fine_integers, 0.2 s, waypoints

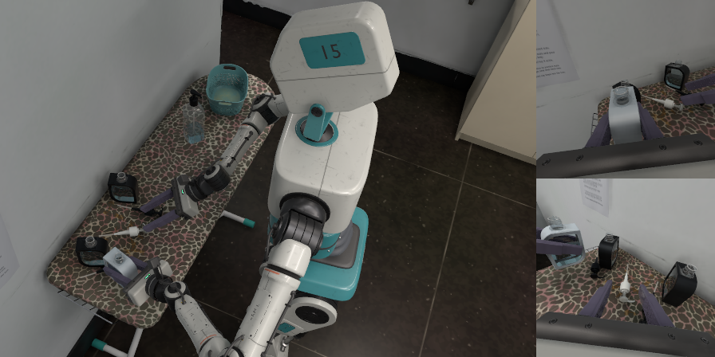R 504 53 779, 72 40 -57, 48 -88 0, 61. L 519 238 801, 85 -34 -40, -38 -93 0, 45. Base. Camera 48 920 2207, 8 -62 -78, -96 -25 10
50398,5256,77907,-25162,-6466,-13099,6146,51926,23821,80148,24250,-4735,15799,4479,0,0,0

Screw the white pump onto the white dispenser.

50813,5422,77308,-25309,-6349,-13128,6146,51860,23822,80254,24230,-4863,15751,3479,1,2,1
